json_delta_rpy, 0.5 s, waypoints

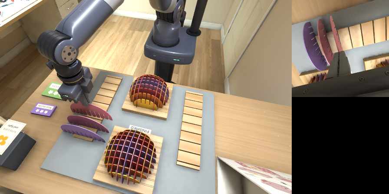R 620 -194 985, 0 0 -100, -100 -4 0, 1. Base. Camera 879 85 1441, -59 -14 -80, -25 97 2

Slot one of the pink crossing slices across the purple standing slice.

{"arm": {"position": {"x": -50.1, "y": 52.5, "z": 75.9}, "rotation": {"roll": -0.1, "pitch": -0.1, "yaw": 32.0}, "grip": 0.00}, "base": {"forward": -0.1, "left": -0.1, "turn_left": 0.0}}
